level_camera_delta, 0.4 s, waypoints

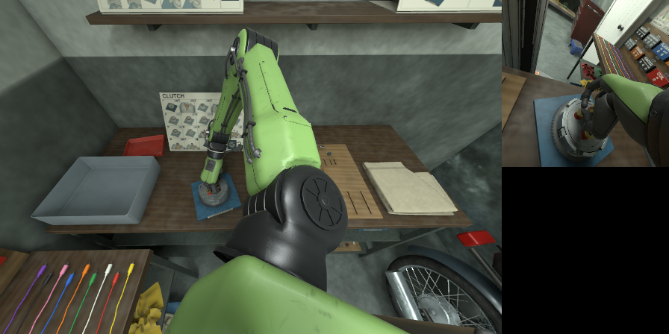R -140 597 361, 0 100 0, -39 0 -92, 0, tips 11 36 107, 25 54 108, 7 44 69, -10 41 62. Base. Head -66 52. Camera 693, 0 79 61, 100 0 0

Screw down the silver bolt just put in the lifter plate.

R500501501t507505497i496495497m500500500r500500500 B500500500
